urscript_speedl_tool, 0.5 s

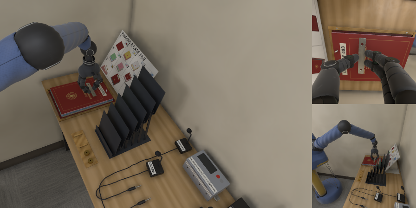R -211 918 899, -1 100 -1, -85 -2 -53, 14, tips 0 -26 177, 15 10 178, -15 11 178. Base. Camera 1014, 13 73 67, 98 -18 0

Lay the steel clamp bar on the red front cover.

speedl(in_tool([-0.074, -0.145, 0.042, 0.00, 0.00, 0.00]), a=5)
rq_move(254)
set_thumb([0.000, 0.000, 0.000])
set_index([0.000, 0.000, 0.000])
set_middle([0.000, 0.000, 0.000])
set_base([0.000, 0.000, 0.000])
